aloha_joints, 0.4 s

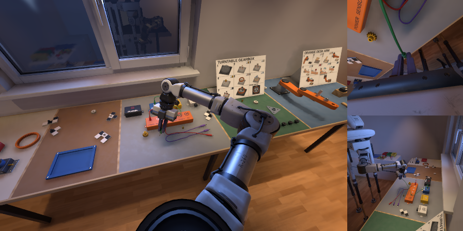R joints 36 92 -91 98 114 -91 76, 671 149 887, -36 15 -92, -25 -97 -6, 10. Torso joints 612. Base. Head 10 44. Camera 251 14 1408, 71 12 -69, 17 -98 0
[0.633, 1.600, -1.596, 1.713, 1.994, -1.586, 1.319, 0.09, 0.612, 0.000, 0.000, 0.000, 0.174, 0.768]

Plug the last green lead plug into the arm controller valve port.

[0.649, 1.711, -1.558, 1.759, 1.821, -1.517, 1.289, 0.00, 0.614, 0.000, 0.000, 0.000, 0.176, 0.769]
